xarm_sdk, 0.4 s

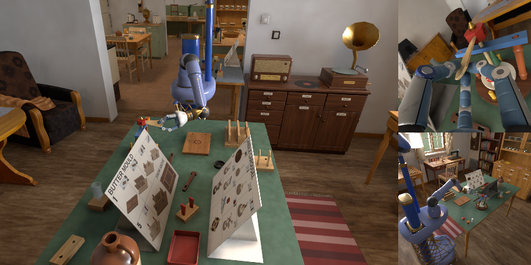R 712 -64 186, 48 -87 -11, -46 -14 -88, 11, tips 0 -15 147, 10 8 145, -10 8 145. Base. Camera 1867 248 801, -87 -8 -49, -10 100 1
arm.set_servo_cartesian([712.1, -64.2, 185.9, -97.4, -27.7, -147.4])
arm.set_gripper_position(65)
arm.move_thumb(0.0, -15.2, 146.6)
arm.move_index(10.0, 7.7, 145.0)
arm.move_middle(-9.7, 7.8, 145.2)
base.move(0.0, 0.0, 0.0)

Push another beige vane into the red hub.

arm.set_servo_cartesian([711.6, -61.8, 185.8, -97.4, -27.7, -147.3])
arm.set_gripper_position(152)
arm.move_thumb(0.0, -20.4, 146.4)
arm.move_index(17.3, 10.9, 146.0)
arm.move_middle(-17.0, 11.0, 146.2)
base.move(-0.2, -0.1, 0.0)
